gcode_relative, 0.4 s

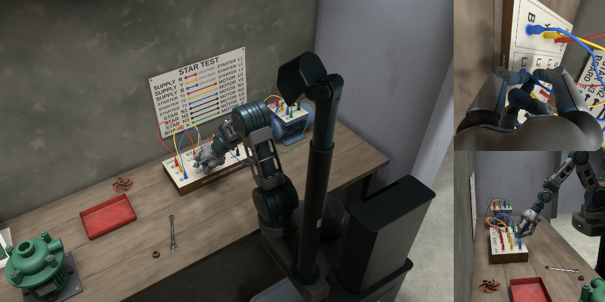R 589 183 866, 56 11 -82, 72 -56 42, 0, tips 0 -14 154, 23 0 160, 0 -24 98, 0 0 147. Base. Camera -532 624 2006, 67 -32 -67, -49 -87 -7

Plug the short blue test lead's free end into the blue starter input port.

G91 G1 X4.1 Y-1.8 Z-6.3
